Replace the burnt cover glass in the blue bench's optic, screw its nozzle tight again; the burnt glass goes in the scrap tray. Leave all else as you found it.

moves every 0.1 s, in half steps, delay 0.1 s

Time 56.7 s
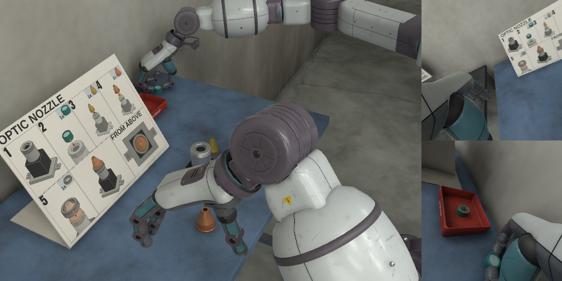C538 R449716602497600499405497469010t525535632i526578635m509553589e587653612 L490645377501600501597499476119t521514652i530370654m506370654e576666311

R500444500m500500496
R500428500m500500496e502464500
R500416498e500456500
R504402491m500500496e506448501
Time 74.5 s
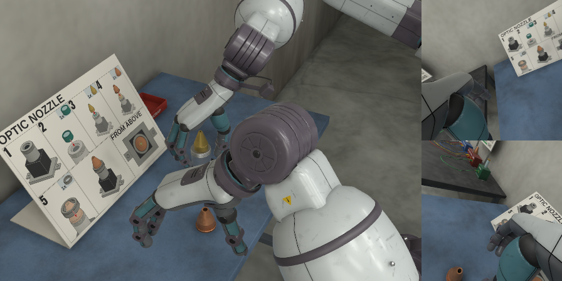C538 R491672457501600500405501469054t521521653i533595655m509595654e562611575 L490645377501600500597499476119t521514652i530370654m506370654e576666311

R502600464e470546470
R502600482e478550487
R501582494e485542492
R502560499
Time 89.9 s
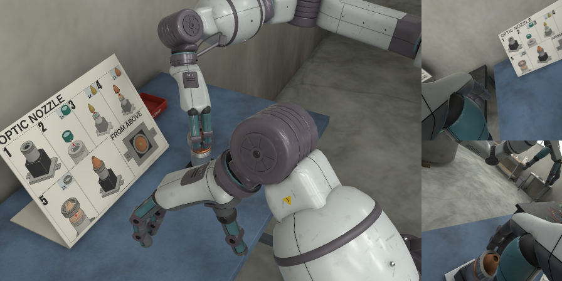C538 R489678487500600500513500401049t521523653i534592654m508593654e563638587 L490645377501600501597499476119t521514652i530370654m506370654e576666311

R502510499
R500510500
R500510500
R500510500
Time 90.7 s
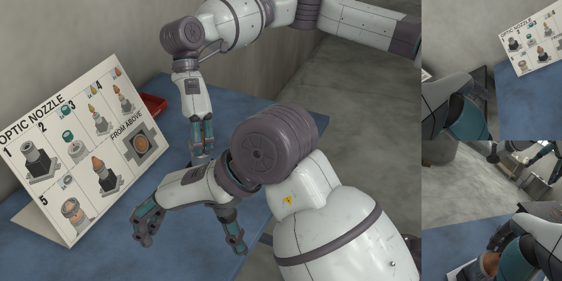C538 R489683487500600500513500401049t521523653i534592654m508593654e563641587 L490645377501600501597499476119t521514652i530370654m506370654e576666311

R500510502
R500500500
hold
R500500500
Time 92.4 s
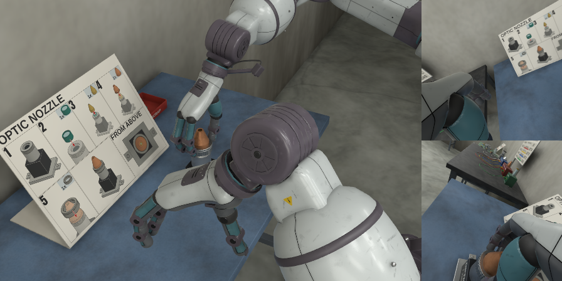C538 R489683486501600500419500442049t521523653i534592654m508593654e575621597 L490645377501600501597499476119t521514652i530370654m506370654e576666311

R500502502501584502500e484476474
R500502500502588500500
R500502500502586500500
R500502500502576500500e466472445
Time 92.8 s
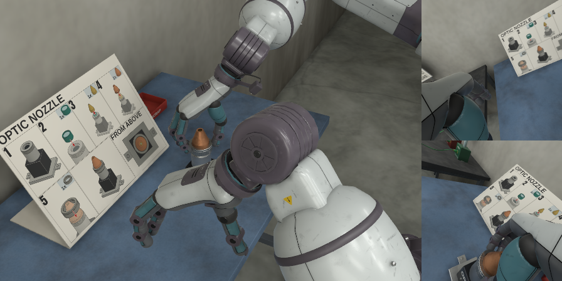C538 R489683486500600499401500489049t521523653i534592654m508593654e572618593 L490645377501600500597499476119t521514652i530370654m506370654e576666311

R500502502502550500500
hold
hold
R500502502502500500500
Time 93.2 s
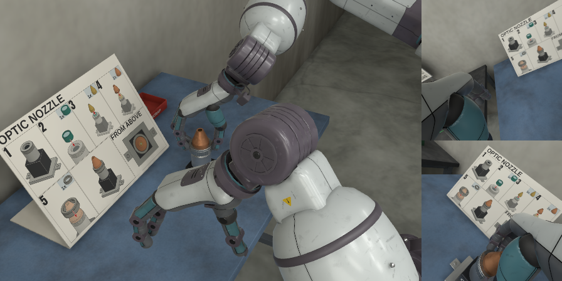C538 R489683486500600499402500518049t521523653i534592654m508593654e568614585 L490645377501600501597499476119t521514652i530370654m506370654e576666311

hold
hold
R502504500t501517497i499491499m500492498
R506504499501500502500t500503500i500499500m500499500
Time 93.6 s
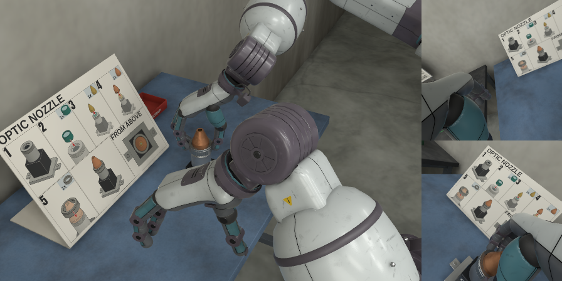C538 R489683486499600500402499519049t521523653i534592654m508593654e568614585 L490645377501600501597499476119t521514652i530370654m506370654e576666311

R512506495503500507500t500499500i500501500m500501500
R516510485502500511500
R523514464505498515500t500498500i500499500m500499500
R529516447506498520500i500499500m500498500e478492464
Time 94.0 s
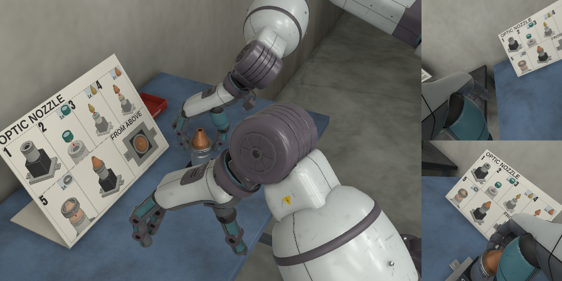C538 R490684485493600501402493519055t521522653i534596655m508599655e568614585 L490645377501600501597499476119t521514652i530370654m506370654e576666311

R536520443507498524500t500495500i500501500m500497499
R538520460505500524500t500492500i499506500m500494498
R527518498502500517500t500490500i499510500m500493498
R512512536502500509500t500490500i500511500m499495499e516506528
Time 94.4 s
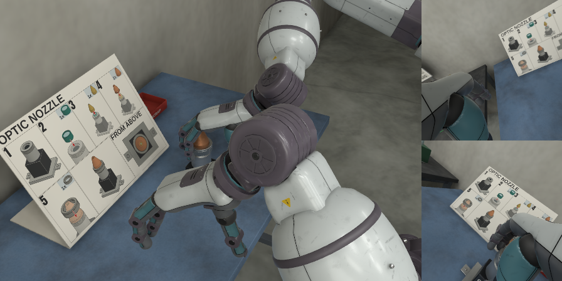C538 R495687476475597504405475517073t521514653i534601655m511612655e563613579 L490646376501600501597499476119t521514652i530370654m506370654e576666311

R507508557t500490500i500511500m498497499e527504541
R513504557t500492500i500508500m497495499e531500544
R517504551m496490500e529506542
R518502545m497489500e530504540
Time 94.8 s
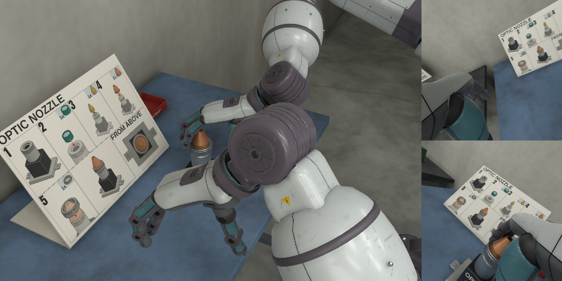C538 R495688486474596505405474517093t521504653i535618654m510618654e568614585 L490645377501600501597499476119t521514652i530370654m506370654e576666311

R529500542i498493501e533502543
R542500539i498489501m500500501e534498539
R555500521500500500500i499487502m501504501e526496529
R560500500i501486501e512494509
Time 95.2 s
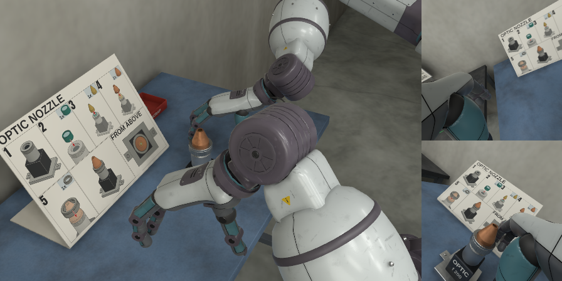C538 R502688495474597505405474519091t521503653i532617654m508611655e575614595 L490645377501600501597499476119t521514652i530370654m506370654e576666311

R554500474i502489501e494494490
R541502456i502493501m501501500e480490473
R521502445i503498501
R505502444i503502500
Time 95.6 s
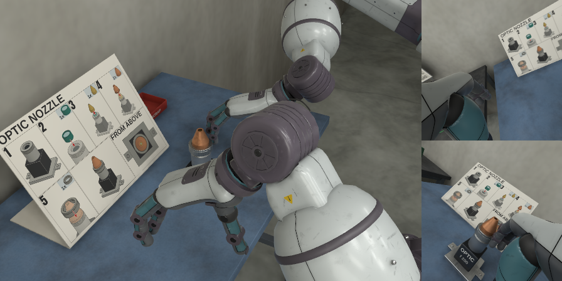C538 R511688488474596505406473519086t521503653i532604655m509613655e573613591 L490645377501600500597499476119t521514652i530370654m506370654e576666311

R496502448i503505500
R491502453i502506500e468496453
R481504450i501506500m502505500e469496458
R468506451i499504499m503508500e471500458
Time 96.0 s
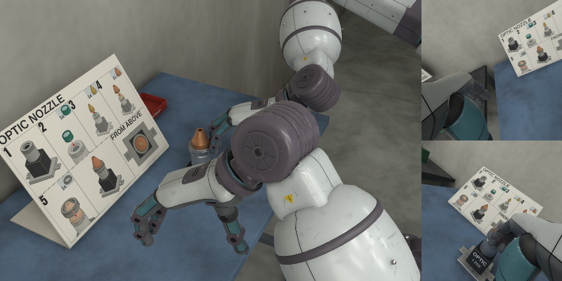C538 R510687479473596505406473519084t521503653i535611655m507604654e566612582 L491645377501600500597499476119t521514652i530370654m506370654e576666311

R451506464m503513500e477506468
R440508484m502516501e486506480
R438506512m500517501
R445506534m499516500
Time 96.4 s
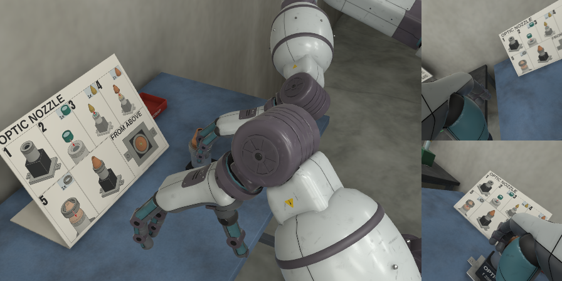C538 R502688473474596506405473517089t521503653i534613654m513611654e562612576 L490645376501600501597499476119t521514652i530370654m506370654e576666311

R463502551m498508500
R483500554m497501500e526508545
R498498551m496497500e529500542
R507498547m496494500e530500540
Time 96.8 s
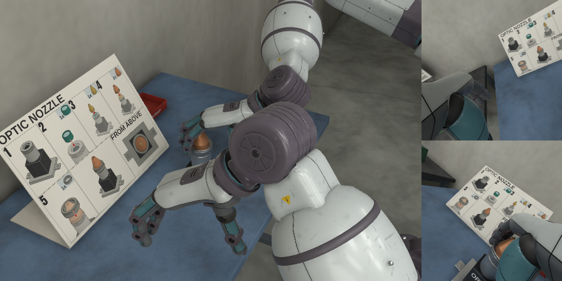C538 R495688482475597505405474517096t521503653i534613654m511624654e565614582 L490645377501600501597499476119t521514652i530370654m506370654e576666311

R513500548m497492500e533502545
R521500550i497494501m499493501e535504545
R537498544i497491501m501495500e534500539
R550498530i498488502e531496534
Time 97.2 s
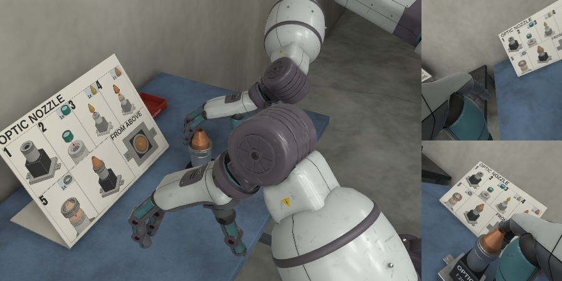C538 R497688492475597505405474518095t521503653i534621653m508615655e571614590 L490646377501600501597499476119t521514652i530370654m506370654e576666311

R558498508i499487502m501499500e518498519
R557500485i501489502e503496503
R548502464i502492501e486494482
R532502450e473492467
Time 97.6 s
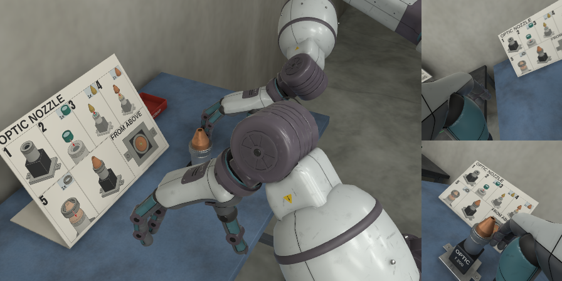C538 R509688492474596505406473519088t521503653i531608655m509614654e575614594 L490645377501600500597499476119t521514652i530370654m506370654e576666311

R511502445i503499500e465490455
R496504446i503503500
R489502450i502506499
R487502450i502508499
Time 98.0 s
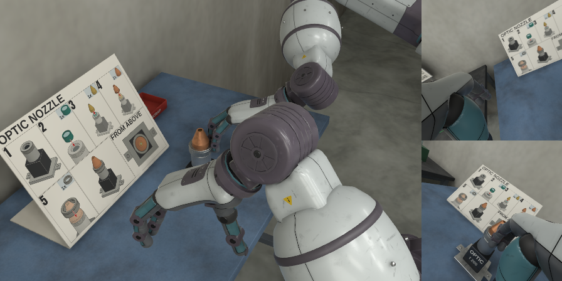C538 R510688483474596505406473519084t521503653i534607655m507607654e568612585 L490645377501600500597499476119t521514652i530370654m506370654e576666311

R475504451i501507499m503507500e469500456
R461506456i500503500m503511501e474502463
R444508474i499501500m502515501e483502475
R437508497m501517501e492510492
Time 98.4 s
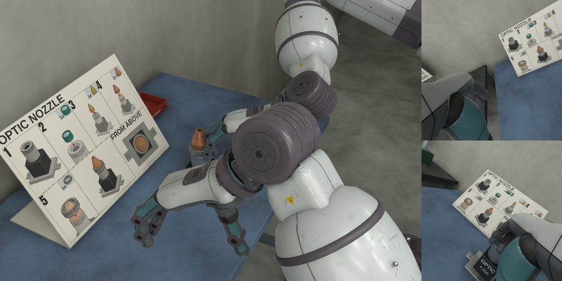C538 R505688473473596505405473518086t521503653i534614655m511605654e562612577 L490645376501600501597500476119t521514652i530370654m506370654e576666311

R441508525m499517501e505510514
R454502545m499511500
R477500554m497504500
R493498554m496498500
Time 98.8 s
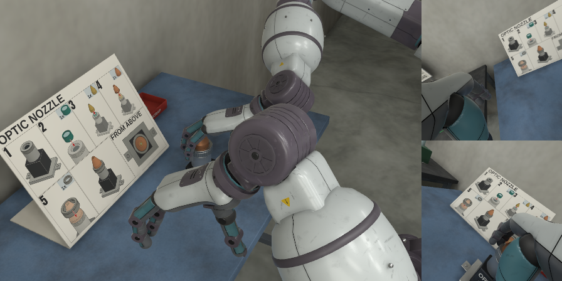C538 R496689478475597505405474517095t521503653i534613655m512623654e563613579 L490646377501600501597499476119t521514652i530370654m506370654e576666311

R503500550m496495500e531500544
R507500549m497492500
R518500547i498495501m498493500
R525500549i497493501m500495500
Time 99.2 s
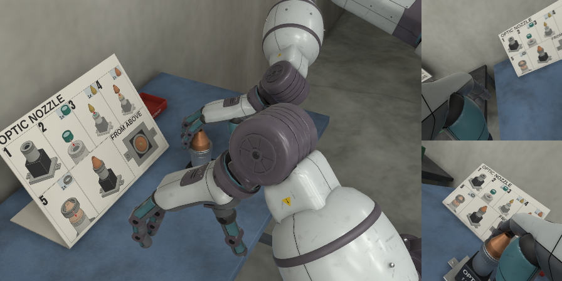C538 R496688487475597505405474517096t521503653i536620654m508618654e569614587 L490645376501600501597499476119t521514652i530370654m506370654e576666311

R522502546i497489501m501497500e532504538
R514502536i498486502m501498500e526500529
R504500519i499489501
hold
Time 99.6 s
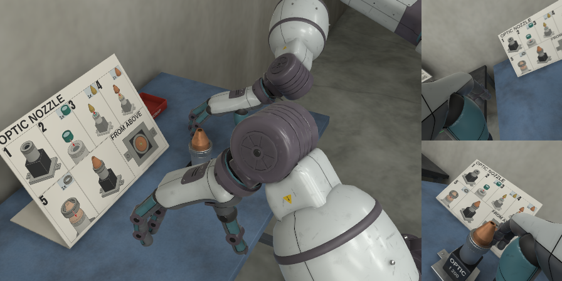C538 R499689496474597505405474518089t521503653i533610655m509614654e575615595 L490645377501600501597499476119t521514652i530370654m506370654e576666311

Ri501503500
Ri501505500
Ri501505500
R488498499499500496500t500504500i500496500m500496500
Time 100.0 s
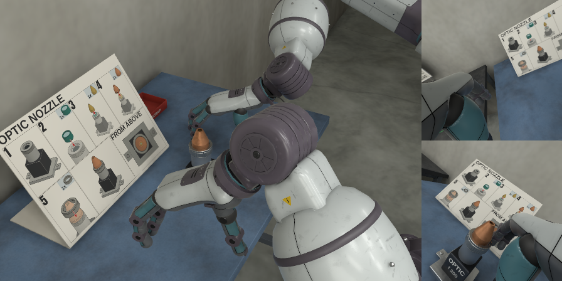C538 R499689496475597505405474518090t521503653i533612655m509614654e576615595 L490645377501600501597499476119t521514652i530370654m506370654e576666311

R466496498497500485500t500507500i500491500m500493500
R449492488495500476500t500505500i500491500m500491500
R449486473495500470500t500505500i500497500m500495500e471484458
R463482458494500472500t500504500i500498500m500495500e469480456
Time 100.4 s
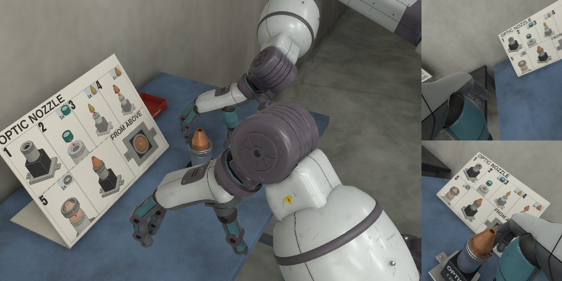C538 R491688494489599503402488518075t521509653i533603655m509605654e572614591 L490645377501600500597499476119t521514652i530370654m506370654e576666311

R479478452495500478500t500504500e471482456
R493484461497500487500t500503500
Rt500510499i500494499m500495499
Rt500501500i500500499m500499500
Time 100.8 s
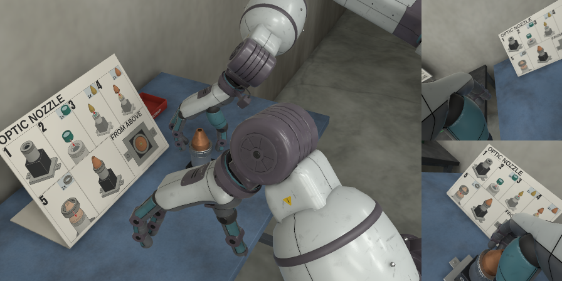C538 R489685486500600501402500518068t521513653i533602655m509602654e568612584 L490645377501600500597499476119t521514652i530370654m506370654e576666311

Ri500502500m501501500
hold
Rt500502500i500497500m500498500
R500500498t500506500i500493500m500494500
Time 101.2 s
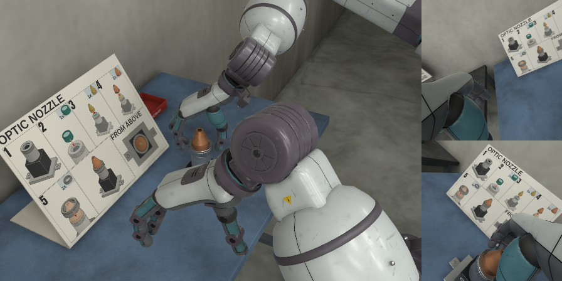C538 R489684487500600501402500519066t521515653i533602655m509601654e568611584 L490645377501600501597499476119t521514652i530370654m506370654e576666311

R500500498498502500500t500510500i500490500m500491500
Rt500511500i500490500m500490500
Rt500510500i500494500m500494500
R500500500t501507499i500497499m500497499
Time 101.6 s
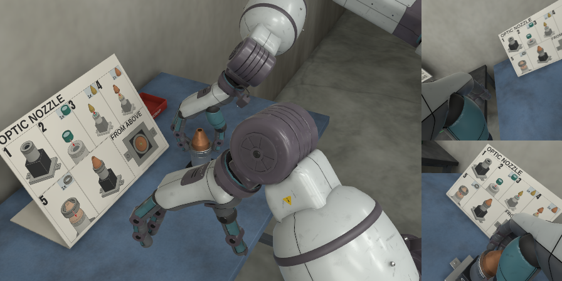C538 R489684486500600500402500519051t521522653i534593655m509594655e568612584 L490645377501600501597499476119t521514652i530370654m506370654e576666311

Rt502518496i499492498m499492497
Rt502527494i499487498m499488496
R500500500500504500500i499487498
R500498500500524500500t502528494i498485498m500485497
R498498500500548500500i498485497e476484455
R498500500502566500500
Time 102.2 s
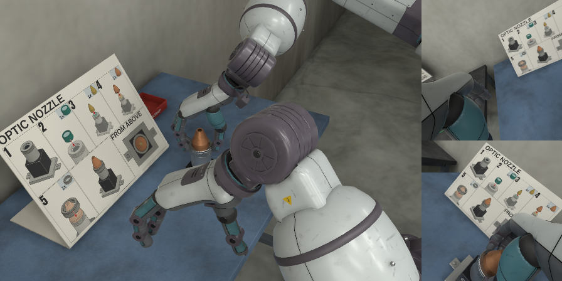C538 R489684486500600499404500529049t521523653i534592655m509593654e566611580 L490645377501600500597499476119t521514652i530370654m506370654e576666311

R498500500502572500500e464480428
R498500500502570499500
R498498501502564499500
R500498502502560499500t505529493e472500444
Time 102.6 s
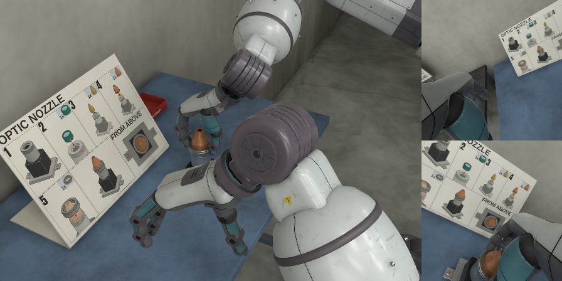C538 R489684486500600499428500569049t519523653i534591654m509593655e559609568 L490645377501600500597499476119t521514652i530370654m506370654e576666311

R500498502502558500500
R500498502502558500500e477502449
R500498502502556500500t509529494
R502498500500544498500e485494457
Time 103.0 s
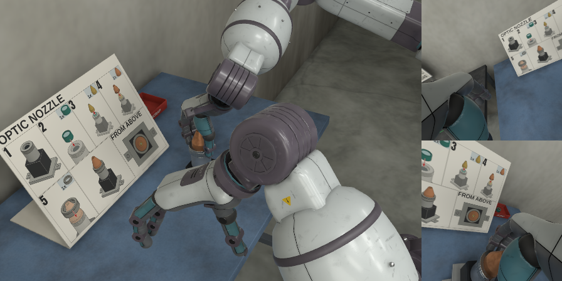C538 R488685486499600500459500591049t515522653i535590654m510593655e554610558 L490645377501600500597499476119t521514652i530370654m506370654e576666311

R504500501500486500500t511530494i497489498m499484495e505498512
hold
hold
hold
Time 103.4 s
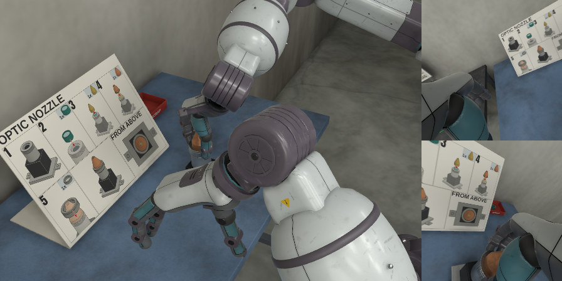C538 R489684486499600500457500590049t524523653i534591655m509593655e555609560 L490645377501600501597499476119t521514652i530370654m506370654e576666311

R500500500t503529493i497487497m499486495
R500500500500500500500
R500500500
hold
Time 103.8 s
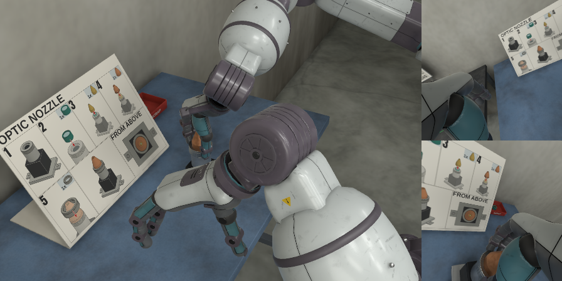C538 R488684486499600499457500590049t523523653i534591654m508593654e555609560 L490645377501600501597499476119t521514652i530370654m506370654e576666311

hold
R500500500500500500500
Rt503529493
hold
hold
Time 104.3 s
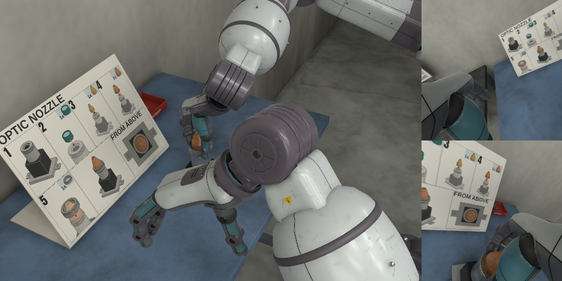C538 R488685486499600499456500590049t523523653i534591654m508593654e555609560 L490645377501600501597499476119t521514652i530370654m506370654e576666311

Rt502523495i499490498m500488497
R502500500t501509499i499496500m500495499
Rt500499500i500501500m500501500
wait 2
R500498500t501500500i499501500m500501500
R500488500500502500500t500498500i499502500m500502500
R500474500t500494500i500507500m500506500
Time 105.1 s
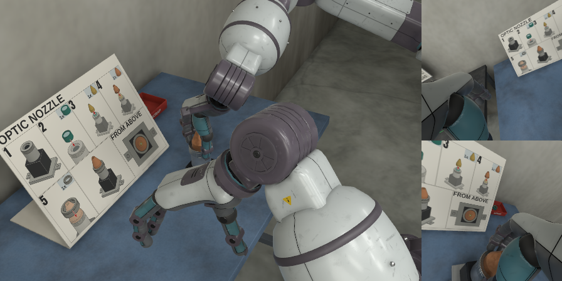C538 R488684486499600499457500590054t523520653i534594655m508595655e555609560 L490645377501600501597499476119t521514652i530370654m506370654e576666311

R500456500t499490500i500510500m500509500
R500444500t499490500i500511500m501510500
R500430500t499491500i500510500m501510500e514462495
R502420500t499491500i500510500m501510500e517456496
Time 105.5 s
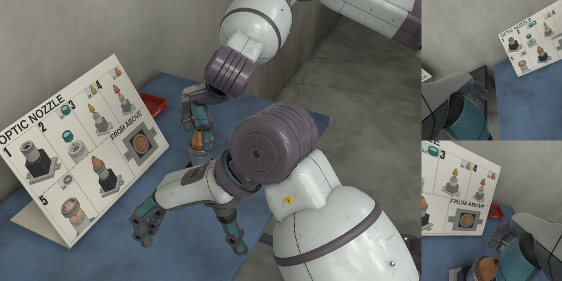C538 R488675486499600499458500591075t522510654i534605655m509606655e556606560 L490645377501600501597499476119t521514652i530370654m506370654e576666311

R512404503t499490500i500510500m500511500e523450499
R525402508t500489500i500510500m500511500e529450509
R544410514t500489500i500509500m500511500
R557426520t500490499i500506500m500510499
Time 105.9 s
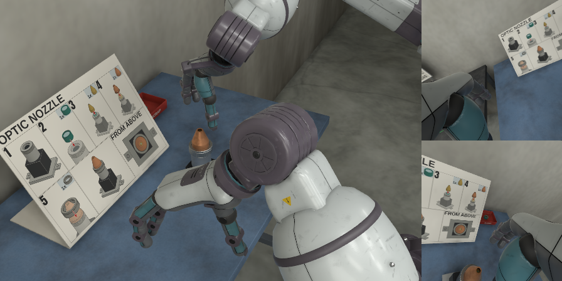C538 R492657487499600499457500591102t521497654i534619655m509620655e561597561 L490645377501600501597499476119t521514652i530370654m506370654e576666311

R555448521500500498500t500491498i500507500m500508500
R543466516m500505500
R523484507t500497499i500505499
hold
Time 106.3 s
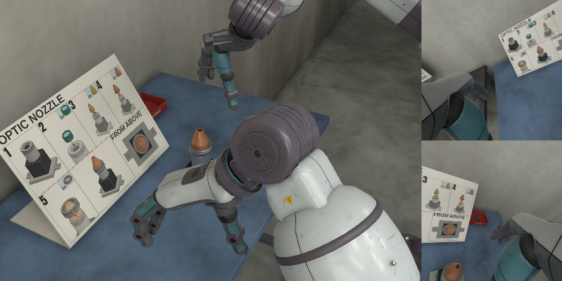C538 R502647491499600499457500590119t521487652i534627654m509630655e567591567 L490645377501600501597499476119t521514652i530370654m506370654e576666311

R500500500
hold
hold
hold
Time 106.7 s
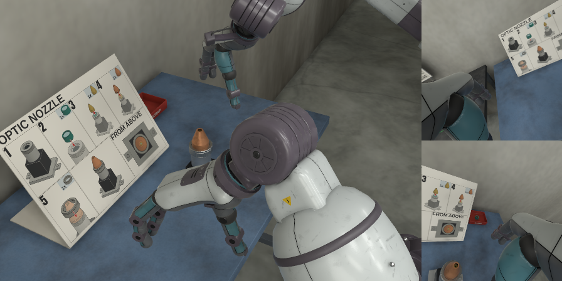C538 R502647491499600499458500591119t521486652i534630654m509630655e568590567 L490645377501600501597499476119t521514652i530370654m506370654e576666311

hold
hold
hold
hold
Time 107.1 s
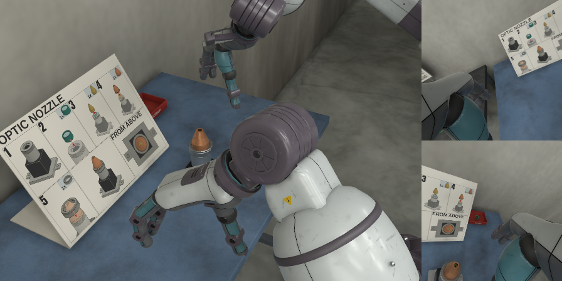C538 R502647491499600499458500591119t521486652i534630654m509630655e568591567 L490645377501600501597499476119t521514652i530370654m506370654e576666311

hold
hold
hold
hold
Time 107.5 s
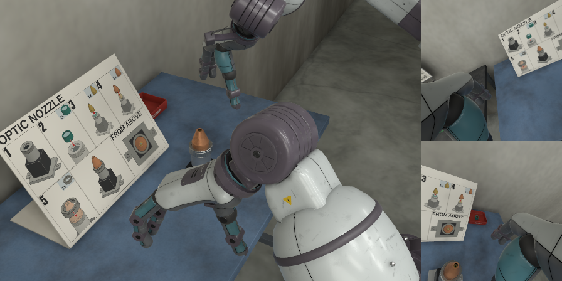C538 R502647491499600499458500591119t521486652i534630654m509630655e568591567 L490645377501600501597499476119t521514652i530370654m506370654e576666311

done
